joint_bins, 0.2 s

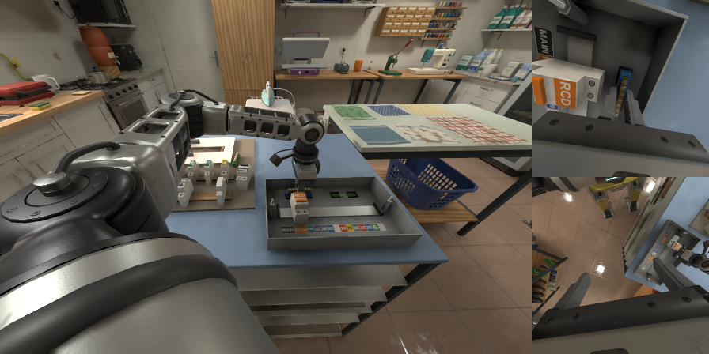R joints 159 17 -106 84 -26 104 -114, 279 -42 443, 0 0 -100, 0 100 0, 110. L joints 88 59 -97 98 87 -81 0, 453 300 33, 0 0 -100, 64 77 0, 15. Torso joints 451. Base. Head 48 39. Camera 97 64 425, 52 58 -63, 74 -67 0

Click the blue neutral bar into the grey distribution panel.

128 128 128 128 128 128 128 255 126 128 128 127 127 130 128 0 128 128 128 128 128 128
